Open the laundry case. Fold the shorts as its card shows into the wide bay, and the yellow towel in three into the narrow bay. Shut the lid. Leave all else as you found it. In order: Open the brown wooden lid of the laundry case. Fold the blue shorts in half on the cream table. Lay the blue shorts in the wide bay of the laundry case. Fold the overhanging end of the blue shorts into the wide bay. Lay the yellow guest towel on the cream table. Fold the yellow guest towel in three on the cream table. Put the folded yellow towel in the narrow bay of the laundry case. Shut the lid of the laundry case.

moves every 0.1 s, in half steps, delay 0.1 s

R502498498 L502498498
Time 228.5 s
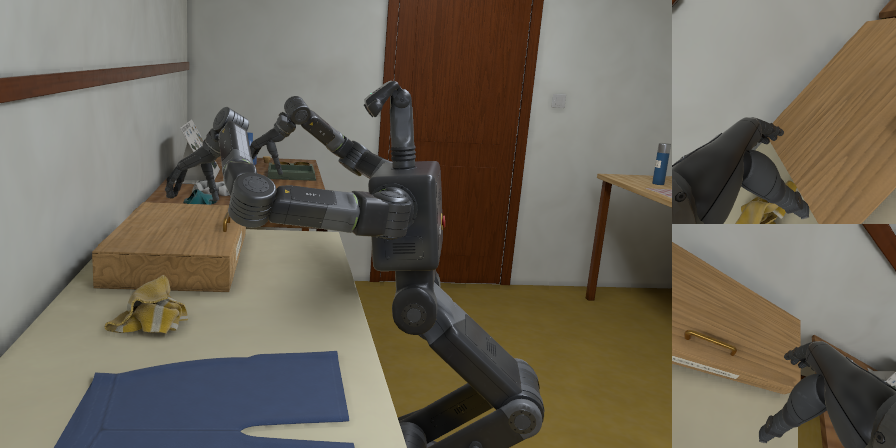C514 R449592789500600500402500519096t515488623i521606624m504606625r487607622l472604602e525584827 L414595694500600500598500482096t515512623i521394624m504394625r487393622l472396602e462581622

R504492497 L504492497
R504478497e499486496 L504478497e500502512
R504460497500500502500e503470494 L506460497500500502500e502496518
R504446497e503456492 L506446499e507484521
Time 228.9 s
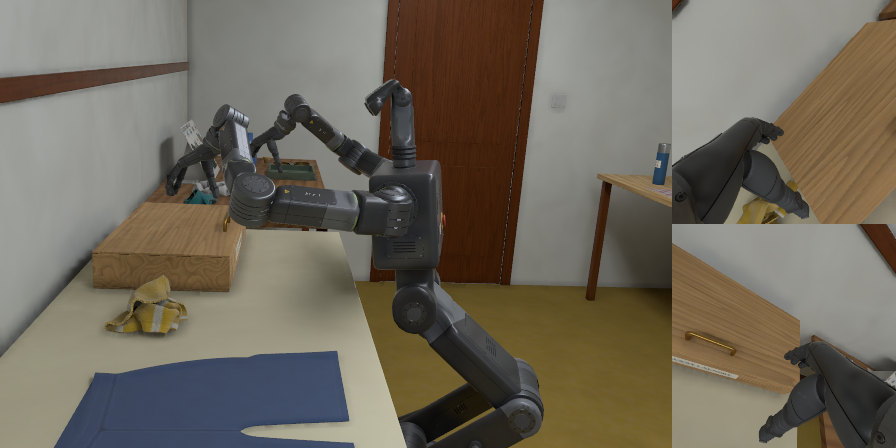C514 R449587789500600500402500519096t515488623i521606624m504606625r487607622l472604602e525581827 L414590694500600500598500481096t515512623i521394624m504394625r487393622l472396602e462580624

R506442497e501452490 L504442497e507474521
R502446498e501454492 L502448498e507472519
R500460498e503460494 L500462498e508476513
R500462498e505460495 L500462498e508472511
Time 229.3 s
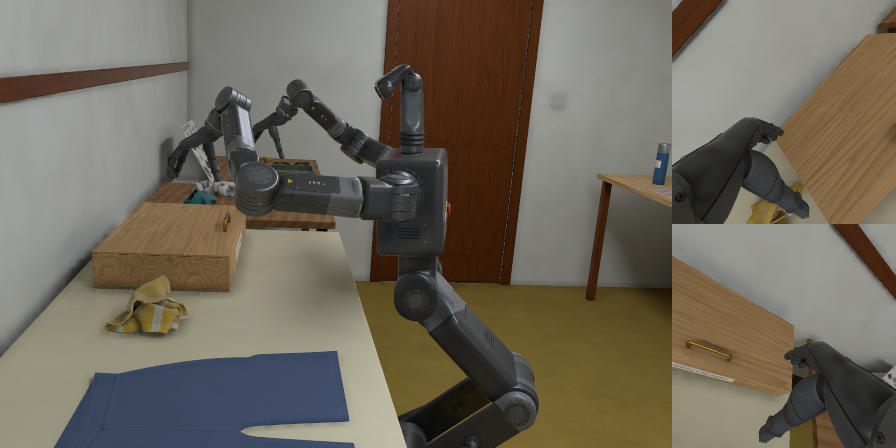C514 R449577789500600500402500519096t515488623i521606624m504606625r487607622l472604602e526571825 L415580694499600500598501481096t515512623i521394624m504394625r487393622l472396602e463574628

R500458498e503460496 L500458498e508472511
R502460498e501462496 L502462498e508476511
R502458498e503458496 L502460498e506474513
R502466498e503462496 L500466498e506476511
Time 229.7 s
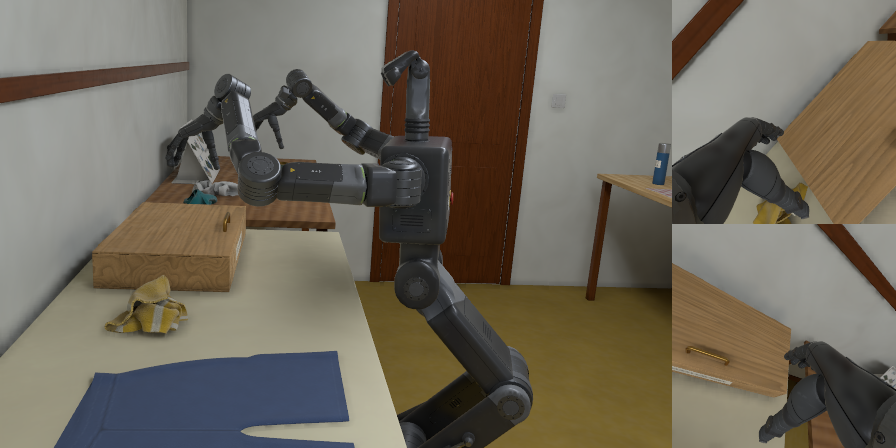C514 R449569789500600500402500519096t515488623i521606624m504606625r487607622l472604602e527563824 L414572694499600500598501482096t515512623i521394624m504394625r487393622l472396602e465569630

R500468498e501466496 L500468498e506480515
R500472498e504466497 L500474498e506484515
R500484498e504478499 L500486498e504498514
L502498498500500498500e501506510
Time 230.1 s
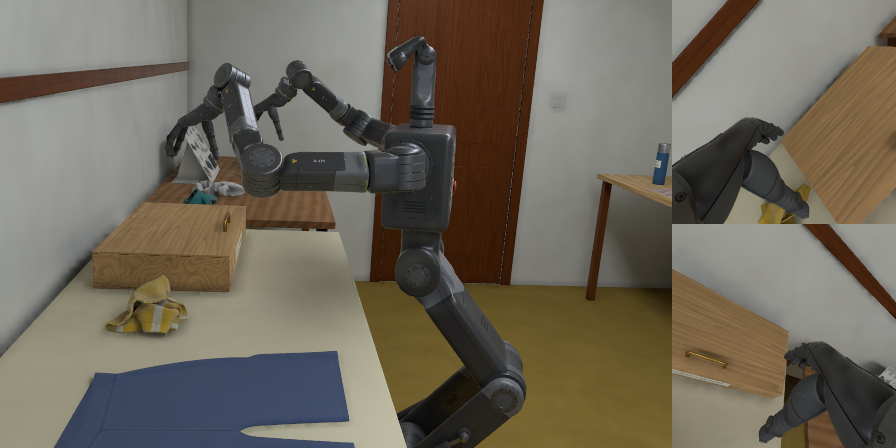C514 R448564789499600500402499519096t515488623i521606624m504606625r487607622l472604602e528556824 L414567694499600500598501482096t515512623i521394624m504394625r487393622l472396602e466566633

R502500498500500498500
hold
hold
hold
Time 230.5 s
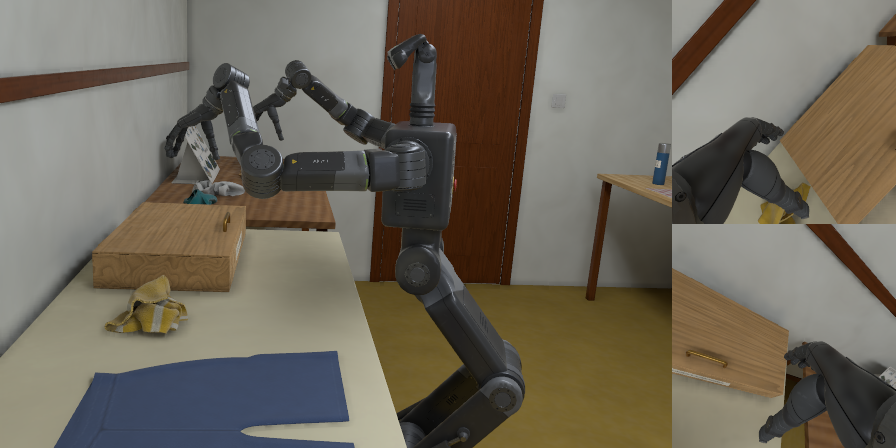C514 R448564789500600500402501519096t515488623i521606624m504606625r487607622l472604602e527556824 L414567695500600500598500482096t515512623i521394624m504394625r487393622l472396602e466566633

B501501503
B507503515
B515506532
B523509549
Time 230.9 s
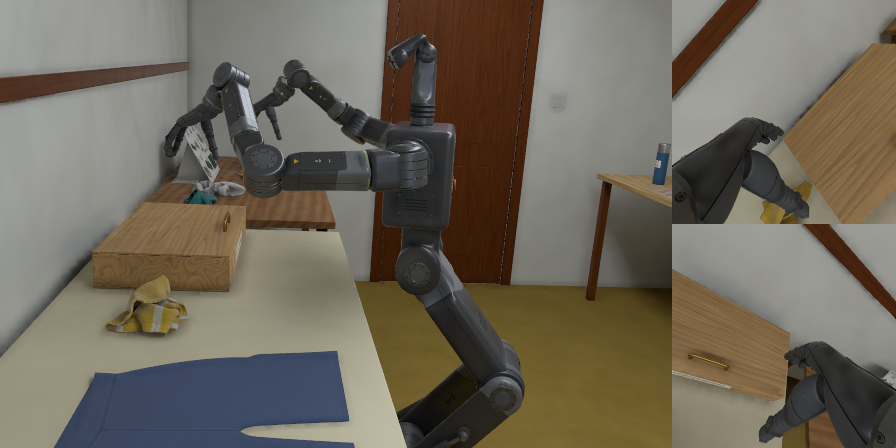C514 R443564783500600499401500514096t515488623i521606624m504606625r487607622l472604602e519556821 L413566688500600499599500486096t515512623i521394624m504394625r487393622l472396602e466566629

B527511558
B528511560
B524510553
L508494501500500502500 B518508541
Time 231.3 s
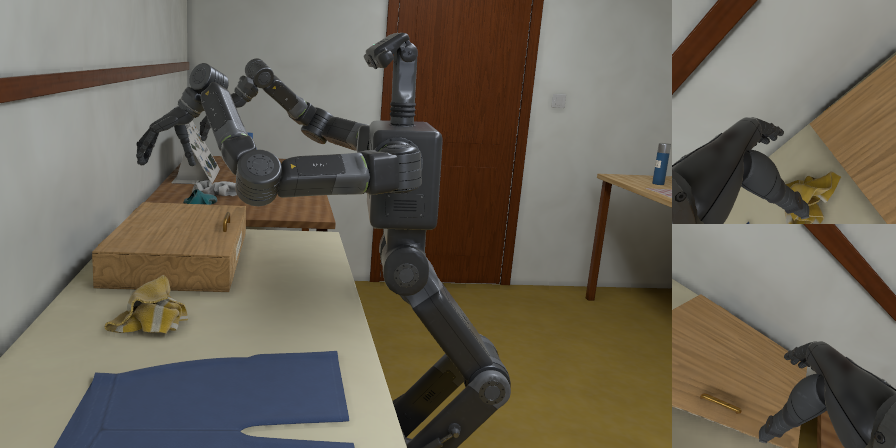C514 R415565758501600500400501497096t515488623i521606624m504606625r487607622l472604602e486556809 L402568658501600500600499503096t515512623i521394624m504394625r487393622l472396602e467566610

L515490504 B510505524
hold
hold
hold
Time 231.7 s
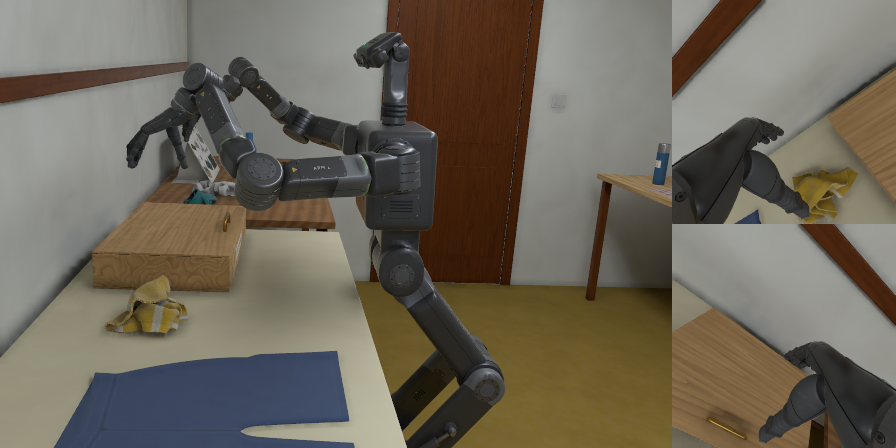C514 R412564751500600500400500493096t515488623i521606624m504606625r487607622l472604602e479556806 L403567651500600500600500507096t515512623i521394624m504394625r487393622l472396602e468566605

hold
hold
hold
hold
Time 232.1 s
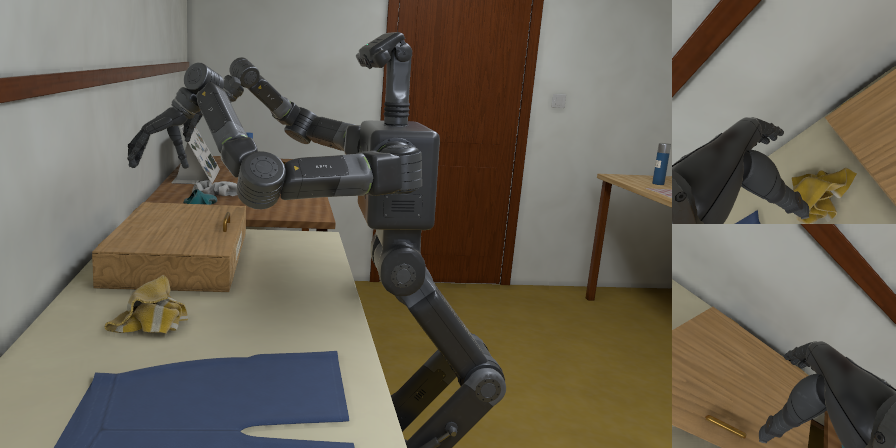C514 R411564752501600500400501493096t515488623i521606624m504606625r487607622l472604602e479556805 L402567652500600500600500507096t515512623i521394624m504394625r487393622l472396602e468566606

hold
hold
hold
R502498498
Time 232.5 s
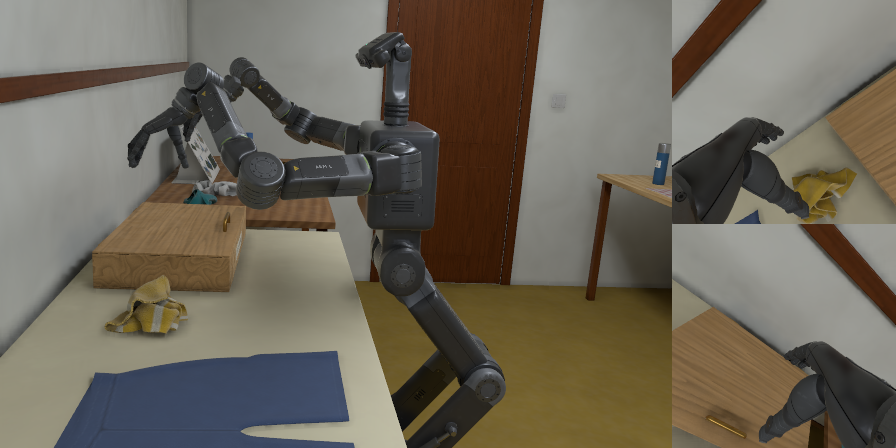C514 R412564752500600500400500493096t515488623i521606624m504606625r487607622l472604602e479556805 L402567652500600500600500507096t515512623i521394624m504394625r487393622l472396602e468566606

R501500494498500500500
R502502488494500499500
R503502477486500500500
R504506467478502499500
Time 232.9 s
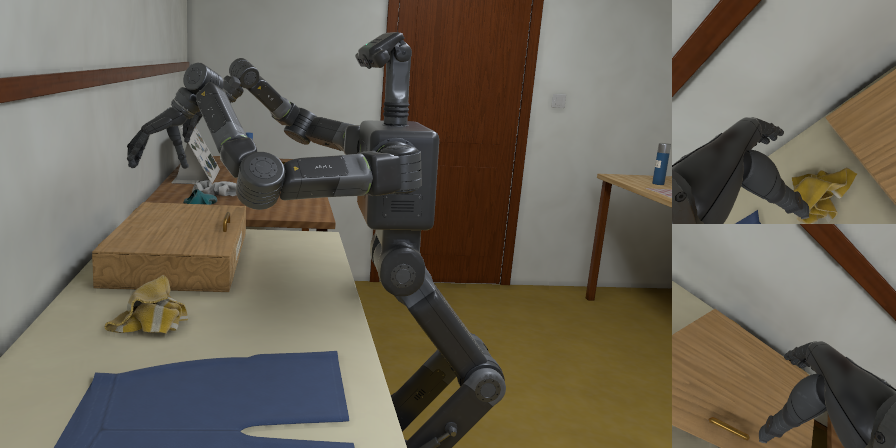C514 R411565749501600495400500493096t515488623i521606624m504606625r487607622l472604602e479557805 L402567652500600500600500507096t515512623i521394624m504394625r487393622l472396602e468566606

R506508455467504496500e505512505
R507508445459504493500e507510507
R510504436450506491500e507516507
R514502427444508487500e507524507
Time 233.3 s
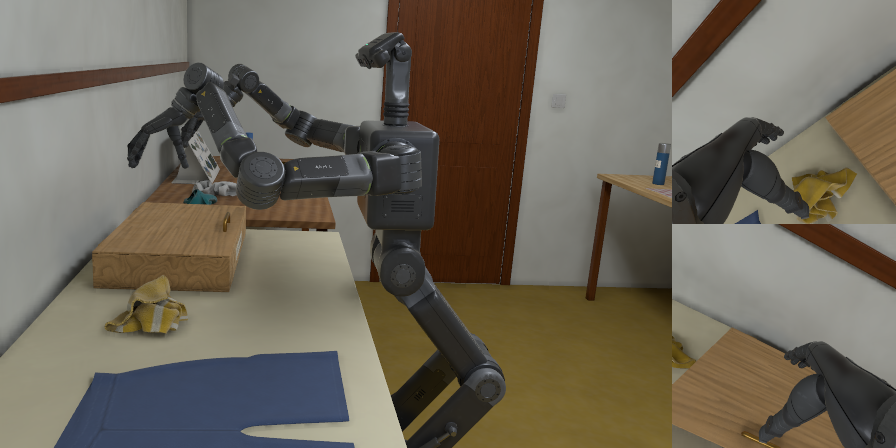C514 R412567738504594467400503496096t515488623i521606624m504606625r487607622l472604602e480560807 L402567652500600500600500507096t515512623i521394624m504394625r487393622l472396602e468566606

R520496423435510481500e509526509
R522484422428512475500e509526507
R524474424419514467500e511530509
R525462430414516459500e516530512
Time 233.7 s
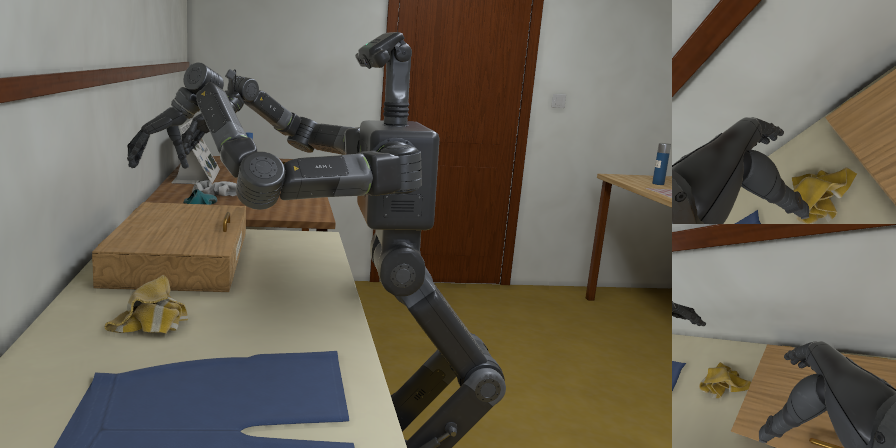C514 R417563720514565425402520498096t515488623i521606624m504606625r487607622l472604602e482565808 L402567652500600500600500507096t515512623i521394624m504394625r487393622l472396602e468566606

R522452440406520450500e518532512
R518438453403522440500e517534510
R510434472400520431500e520532511
R503428490395518421500e519532509
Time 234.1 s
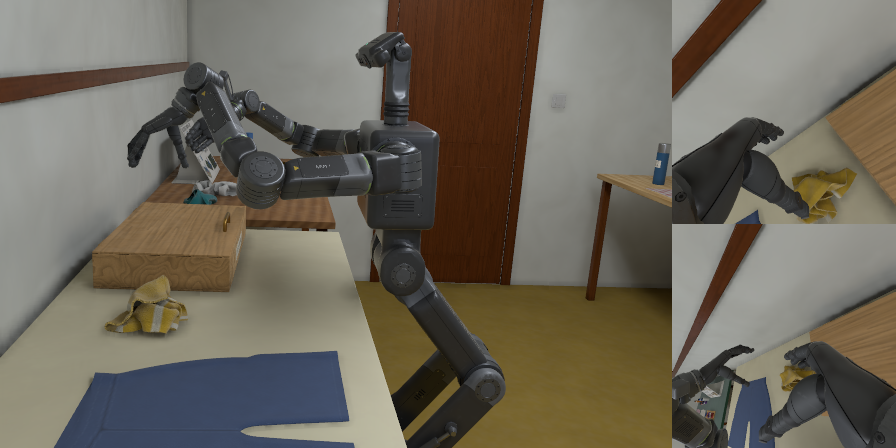C514 R420549710514496401417554486096t515488623i521606624m504606625r487607622l472604602e486572811 L402567652500600500600500507096t515512623i521394624m504394625r487393622l472396602e468566606

R497426506393516413500e522532511
R493428523391512410500e521530509
R489438538390506406500e521530507
R483452551388502402500e521532505
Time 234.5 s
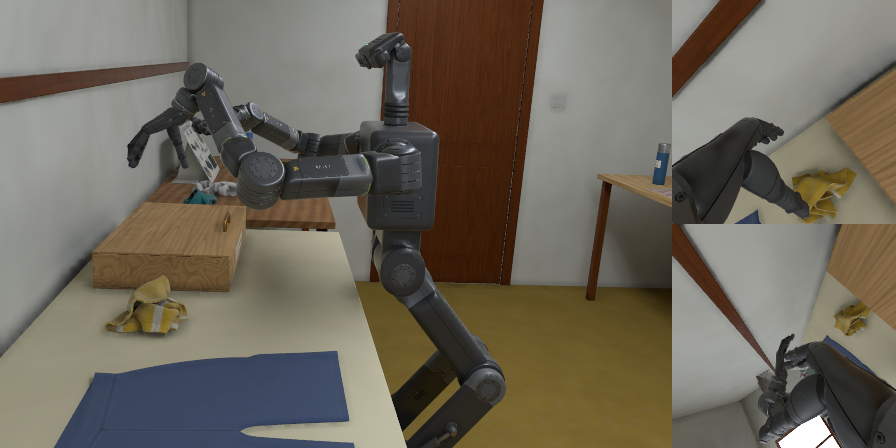C514 R417533715479429433457569441096t515488623i521606624m504606625r487607622l472604602e490578813 L402567652500600500600500507096t515512623i521394624m504394625r487393622l472396602e468566606

R476476560390498400500
R471504567390496400500
R469530569392498402500
R470552565394498403500e523524507
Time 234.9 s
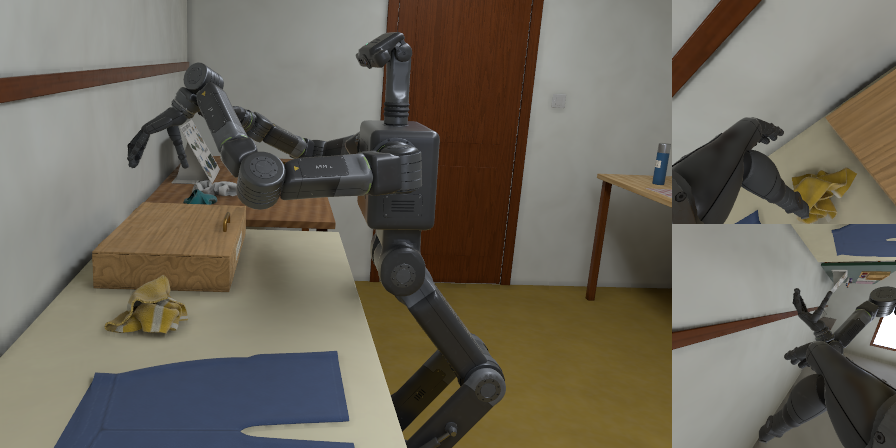C514 R409533731425434491494521402096t515488623i521606624m504606625r487607622l472604602e495583814 L402567652500600500600500507096t515512623i521394624m504394625r487393622l472396602e468566606

R478572560397500407500e523520507
R489588552401504412500e523520505
R500600542406508416500e523520505
R511606535410512419500e521516503
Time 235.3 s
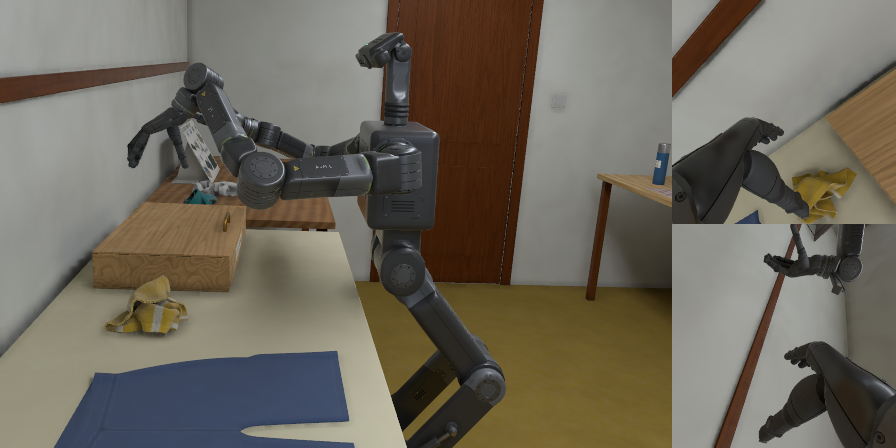C514 R404553744402499518484456412096t515488623i521606624m504606625r487607622l472604602e500587816 L402567652500600500600500507096t515512623i521394624m504394625r487393622l472396602e468566606

R522608527417516422500e521514505
R531604522426520431500e521514505
R538598515435522436500e517510504
R544592512441524439500e517508506
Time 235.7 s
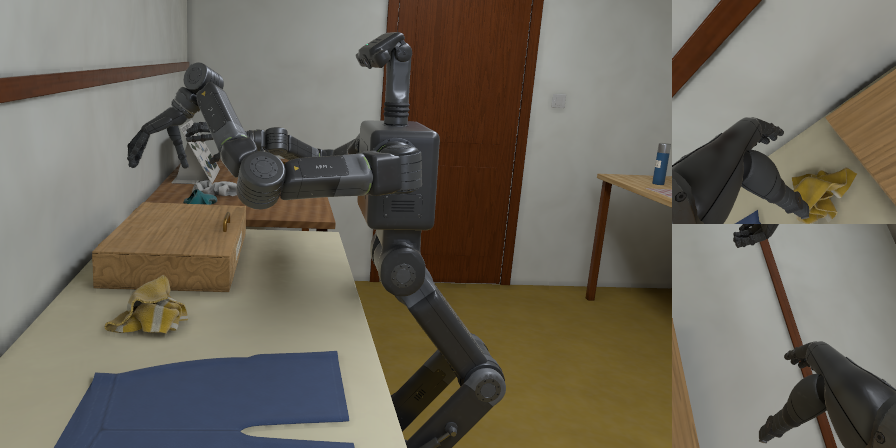C514 R410578749419557514445434448096t515488623i521606624m504606625r487607622l472604602e505590817 L402567652500600500600500507096t515512623i521394624m504394625r487393622l472396602e468566606

R547580508451524448500e515506504
R547570506460524455500
R547560504466522460500
R543548502473518465500
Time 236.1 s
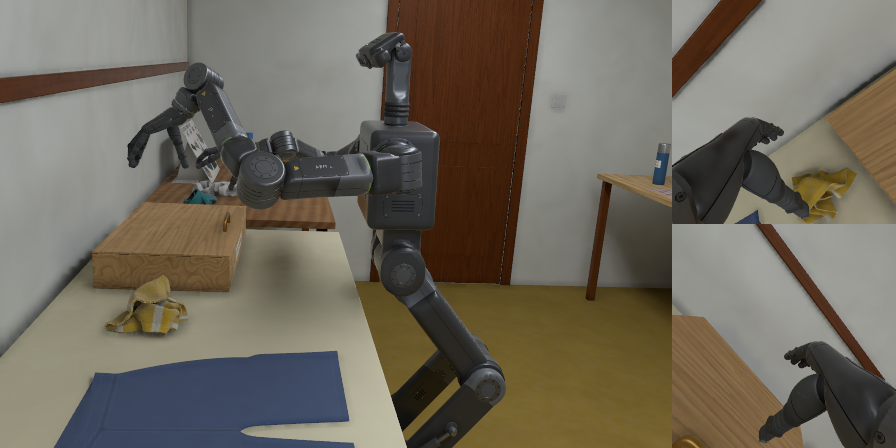C514 R421595750445583503418447479096t515488623i521606624m504606625r487607622l472604602e508591818 L402567652500600500600500507096t515512623i521394624m504394625r487393622l472396602e468566606

R535536503480516472500
R526526500485512480500
R520516499490508487500
R512506498
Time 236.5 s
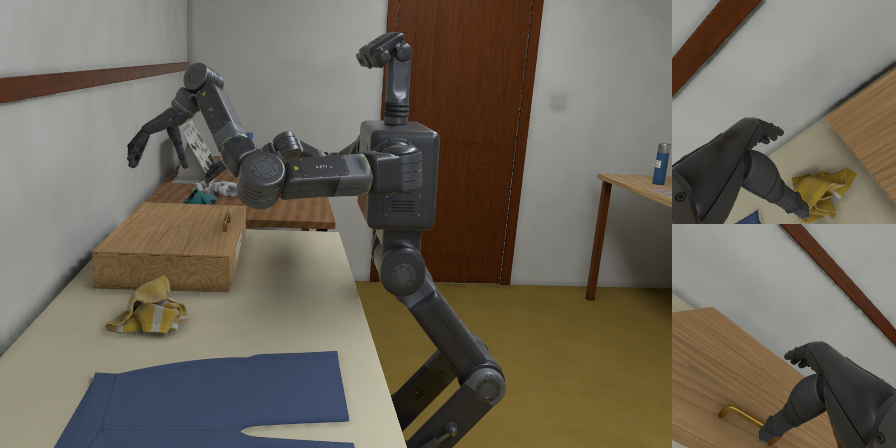C514 R427602751459591497409459493096t515488623i521606624m504606625r487607622l472604602e509592818 L402567652500600500600500507096t515512623i521394624m504394625r487393622l472396602e468566606

R506500499500502498500
hold
hold
hold
R502496498
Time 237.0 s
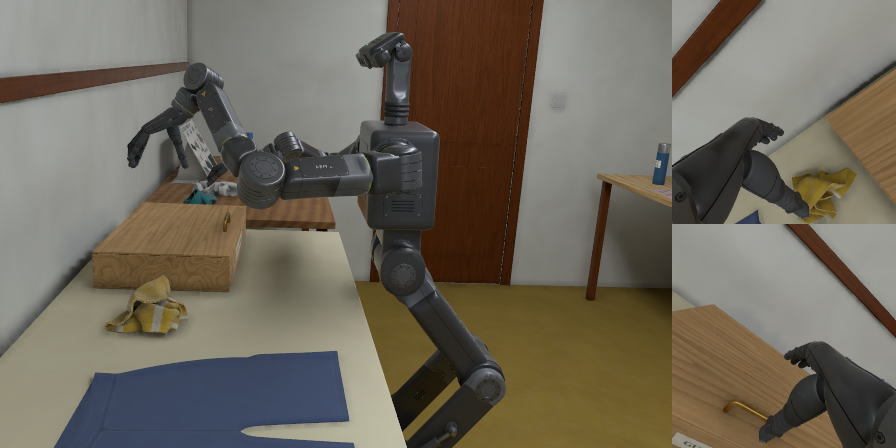C514 R427602751460591497409460494096t515488623i521606624m504606625r487607622l472604602e509592818 L402567652500600500600500507096t515512623i521394624m504394625r487393622l472396602e468566606

R502500498t500505501i500495501m500495500r500495500l500497502
R504506497500500502500t500510501i500490501m500489500r500489500l500492504
R506512499t500511501i500488501m500488500r500488500l500491504
R508514499500500502500t500512500i500488500m500488500r500488500l501492504
R508512499501500504500t500512500i500489500m500488500r500488500l501494503
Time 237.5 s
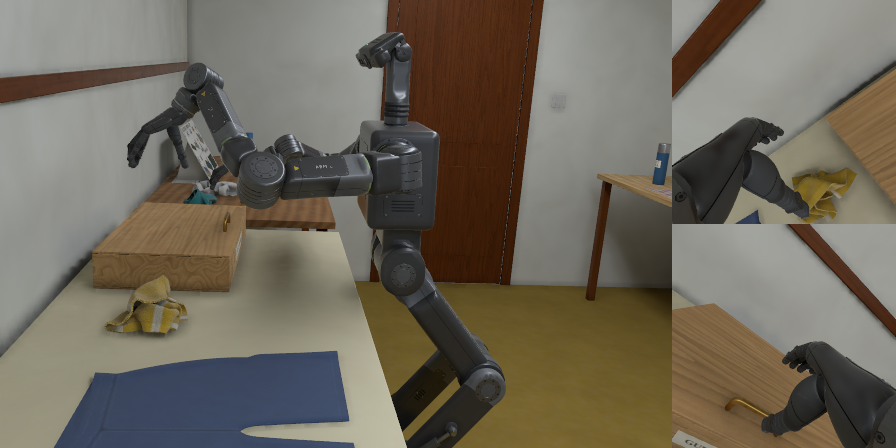C514 R428604751459591497409459494077t515500624i521592626m504593625r488593622l472595607e511592818 L402567652500600500600500507096t515512623i521394624m504394625r487393622l472396602e468566606

R508512497t500512500i500489500m500488500r500488500l500491503
R508512499500498502500t500513500i500489500m500488500r500488500l500489502
R506514499500498502500t500512500i500488500m500488500r500488500l500489500
R506514499501500504500t500510500i500490500m500489500r500493500
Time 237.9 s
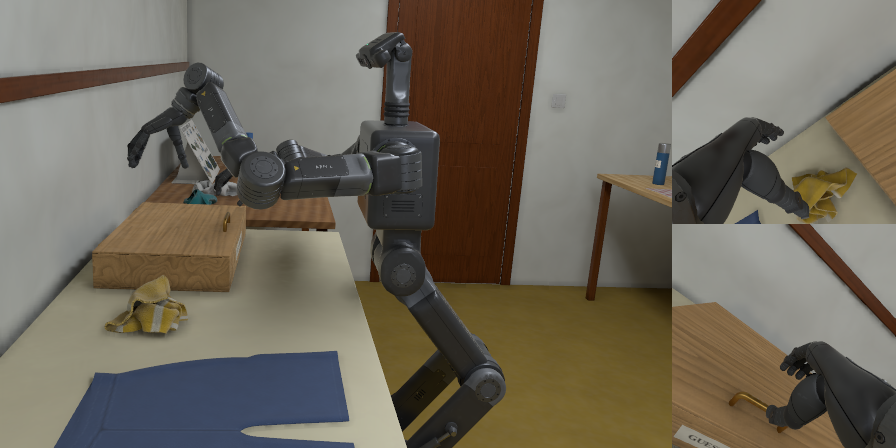C514 R429608751457590497410457493047t515516624i521578626m504578625r488578622l473581611e514592819 L402567652500600500600500507096t515512623i521394624m504394625r487393622l472396602e468566606

R506514497t500502500i500495500m500495500r500495500l499497498
R508514497498500502500t500502500i500497500m500497500r500497500
R508514499498500502500t500500499r500497500l500495500
R508512499501500504500t500510498i500494499m500497499
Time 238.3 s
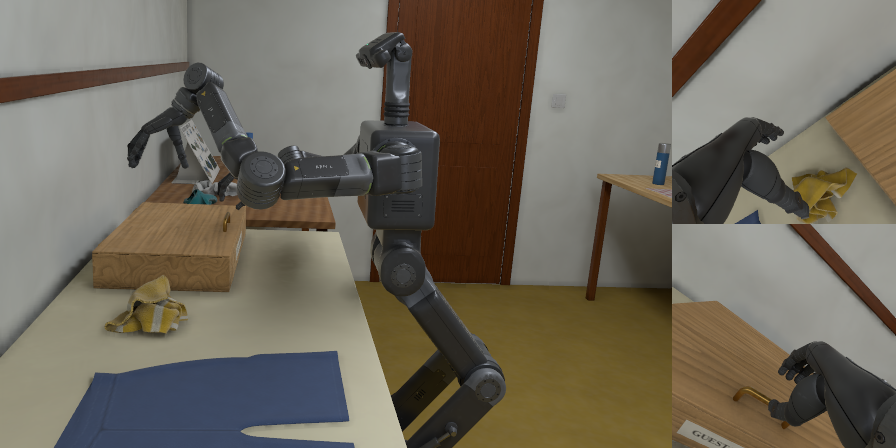C514 R430611751455589496411455493037t515520624i521572626m504572625r488573622l472577609e516593820 L402567652500600500600500507096t515512623i521394624m504394625r487393622l472396602e468566606

R506514499t500502500i500499500m500499500
R506514499500500502500t500507499i500496499m500498499l500499500
R506514499500500502500t500497501i500503500m500501500
R506510497500500502500t500498501
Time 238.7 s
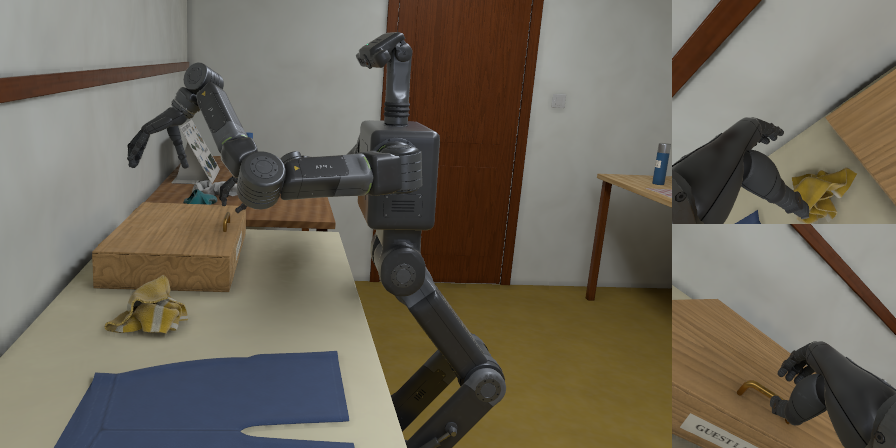C514 R430614751454589497412454493028t515526623i521568625m504570625r488572622l472574609e518594820 L402567652500600500600500507096t515512623i521394624m504394625r487393622l472396602e468566606

hold
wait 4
R504496497
R504494497
hold
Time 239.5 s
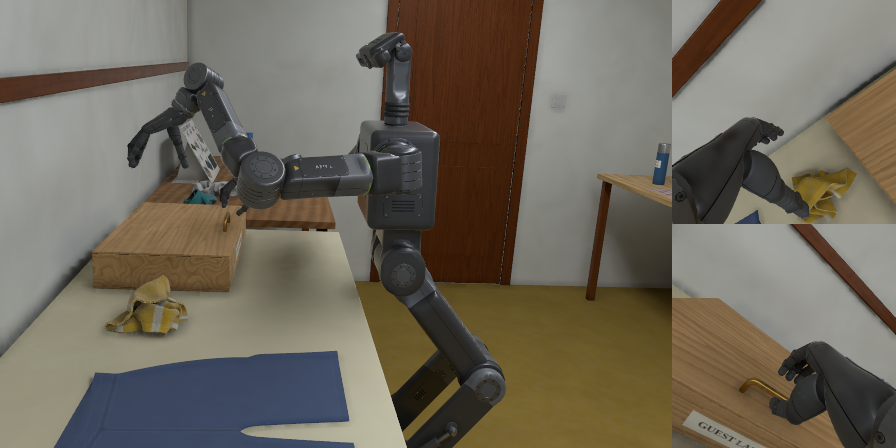C514 R431615751453588497412453493034t515522625i521571625m504571625r488572622l472574609e519595820 L402567652500600500600500507096t515512623i521394624m504394625r487393622l472396602e468566606

hold
hold
R500500498
R498504498
R498508498
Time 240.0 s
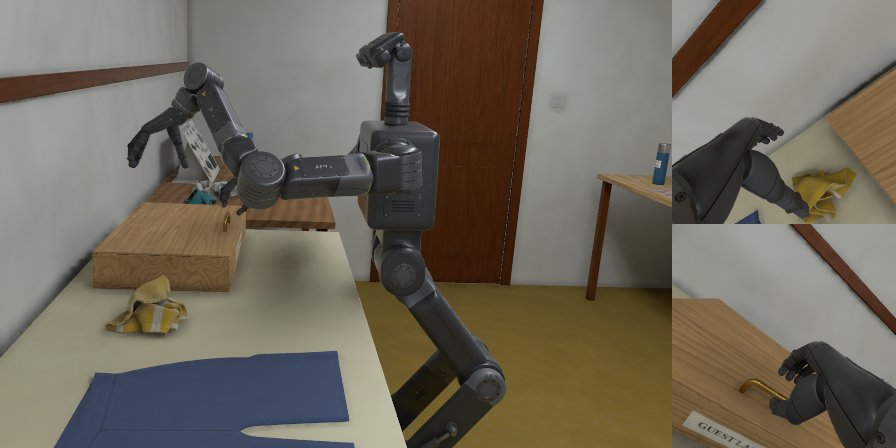C514 R430615751453588497412453493034t515522625i521571625m504571625r488572622l472574609e519595820 L402567652500600500600500507096t515512623i521394624m504394625r487393622l472396602e468566606

R498510498
R498508498e500500500
R496508499e498502498
R496508499e500504498
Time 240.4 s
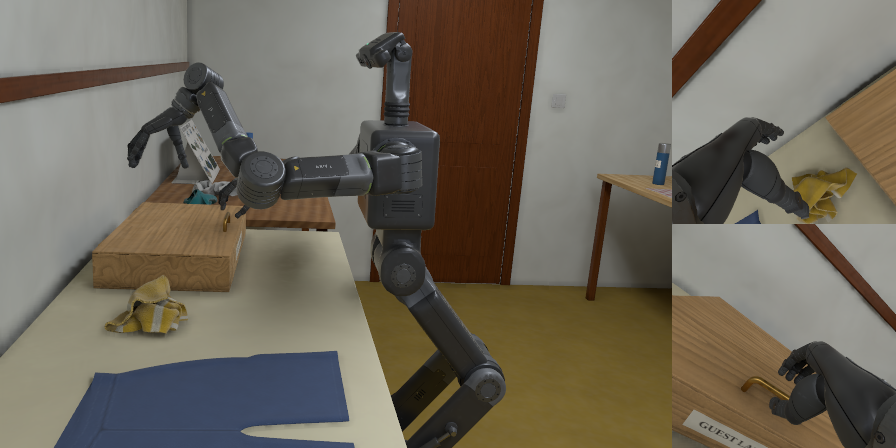C514 R429618751453588497412453493034t515522625i521571625m504571625r488572622l472574609e519596819 L402567652500600500600500507096t515512623i521394624m504394625r487393622l472396602e468566606

R497510496e499508496
R497508496
R496508499
R496508499
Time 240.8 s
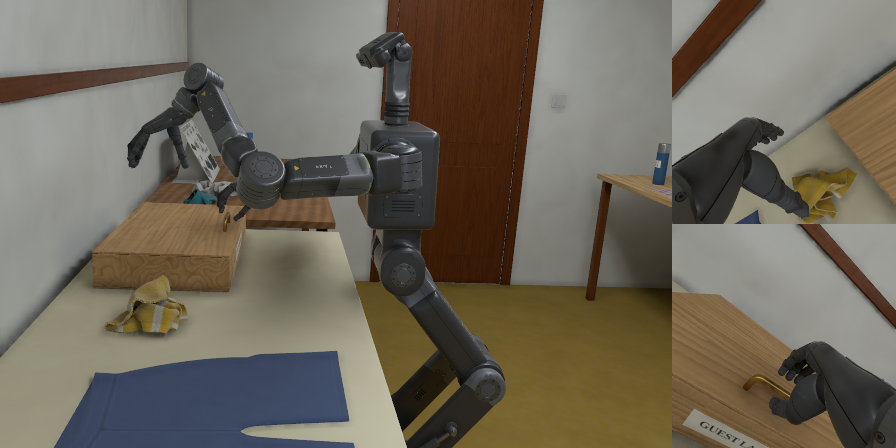C514 R428620751453588497412453493034t515522625i521571625m504571625r488572622l472574609e518597819 L402567652500600500600500507096t515512623i521394624m504394625r487393622l472396602e468566606

R498508498
R498508498
R496508499
R498508498
